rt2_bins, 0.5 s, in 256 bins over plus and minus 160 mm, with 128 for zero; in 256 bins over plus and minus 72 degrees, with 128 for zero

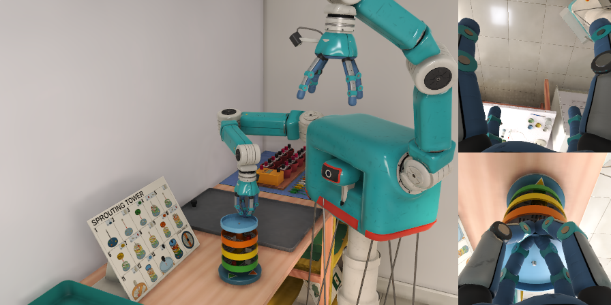R 350 -190 201, 5 2 -100, 2 100 3, 1, tips 0 -8 123, 8 0 123, 0 6 122, -7 0 123. L 394 335 715, 9 0 -100, 0 -100 0, 126, tips 0 73 123, 73 0 123, 0 -73 123, -73 0 123. Base. Camera 974 1163 916, -37 -88 -31, -92 39 -2

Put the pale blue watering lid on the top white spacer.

0 128 128 124 128 128 128 255 128 126 130 132 128 131 129 131 131 125 127 131 128 128 128 128 128 128 0 128 128 128 128 128 128 128 128 128 128 128 128 128 128 128
